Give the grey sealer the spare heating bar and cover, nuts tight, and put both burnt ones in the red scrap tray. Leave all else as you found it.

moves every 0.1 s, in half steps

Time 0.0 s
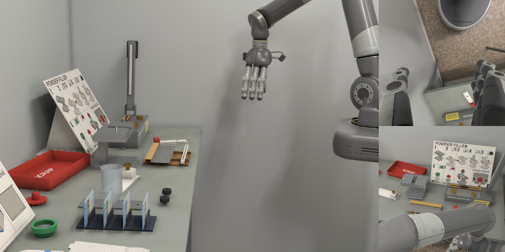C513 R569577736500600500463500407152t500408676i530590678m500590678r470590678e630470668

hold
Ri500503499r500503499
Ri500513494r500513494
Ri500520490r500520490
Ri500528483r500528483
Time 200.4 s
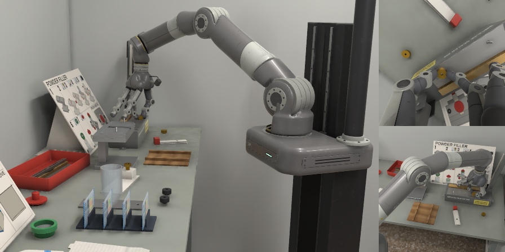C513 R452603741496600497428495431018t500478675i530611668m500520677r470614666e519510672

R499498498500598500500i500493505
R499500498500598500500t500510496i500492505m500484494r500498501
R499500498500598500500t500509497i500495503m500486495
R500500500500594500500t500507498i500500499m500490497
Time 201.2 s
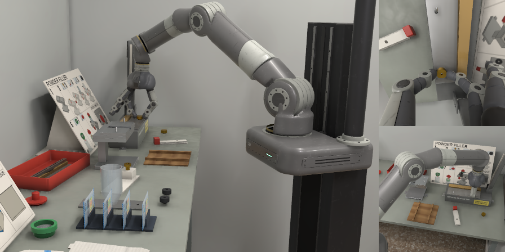C513 R452602740495600501401495511022t500476676i530607671m500521677r470608670e515507666

R501500502500404500500t500497500m500504500
R501500502500402500500r500500501
R500500500500402500500t500498500i500503498r500503498
R500500500500402500500t500498500i500506495m500501500r500509494
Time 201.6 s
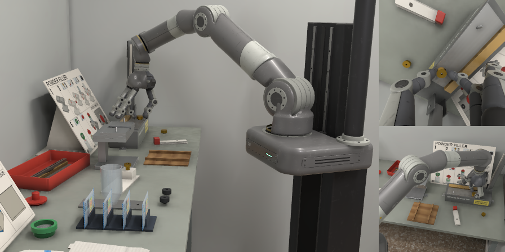C513 R452602741495600497420494440029t500473676i530608670m500525678r470608670e519509671

R500500500500402500500t500504500i500517486m500496501r500517487
R498502501500402500500
R500502500500410500500t500501500i500513489m500499500
R500502500t500508498i500506495m500489496r500503497
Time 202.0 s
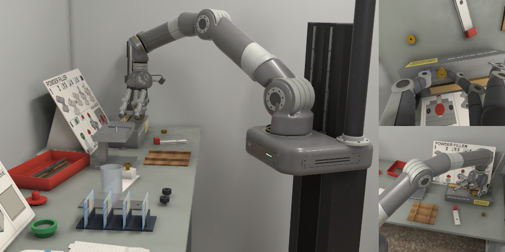C513 R452602741498600495474494404024t500475676i530618663m500522678r470621660e520512675

R500502500500504500500t500501500i500503497m500499500r500503497
R499500498502550499500i500505496r500504496
R499500498500584500500t500502500m500495499r500503497
R502500499500596500500t500507498i500501499m500488496r500499500
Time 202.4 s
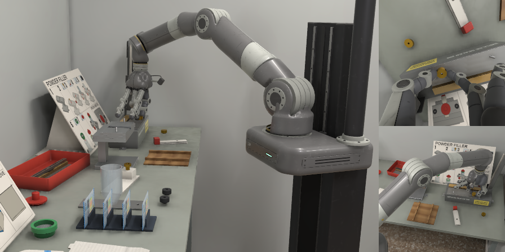C513 R451602741497600496452495412022t500476676i530621660m500521678r470621660e520511674

R502502499500598500500t500508497i500495504m500487495r500495504
R501500497500600500500t500506498i500492507m500490496r500493505
R501500497498600501500t500504499i500493505m500494498r500495504
R501500497498598501500t500502499i500497502m500496498r500499500
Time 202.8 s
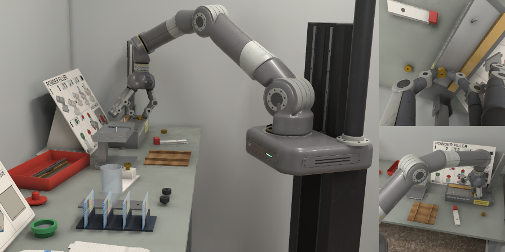C513 R452603741495600498405495470020t500477675i530613667m500520678r470610669e517508669

R501500497500598500500i500498501r500503497
R499500498500582500500t500502499m500497499r500503498
R499496498t500501500i500501500m500499500r500502499
R499496498500500500500t500499500m500501500
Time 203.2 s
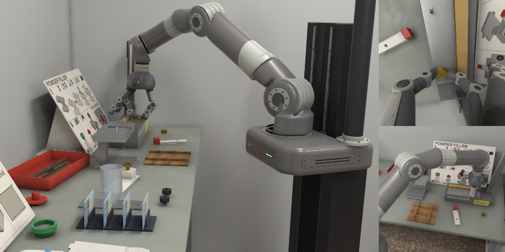C513 R452602741495600501403495525022t500476676i530611668m500521678r470609669e515507665

Rt500498500m500502500
Rt500497500m500503500
Rt500496500m500504500
hold
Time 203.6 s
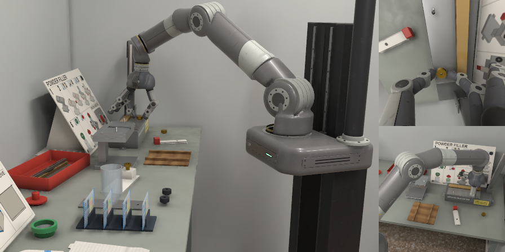C513 R451602740495600501402495521028t500473676i530612667m500524678r470610669e515507666

R503500501500486500500i500505496r500506496
R503500501500448500500i500508493m500502500r500509493
R500498500500416500500i500509493m500501500r500511491
R500500500500404500500i500508493
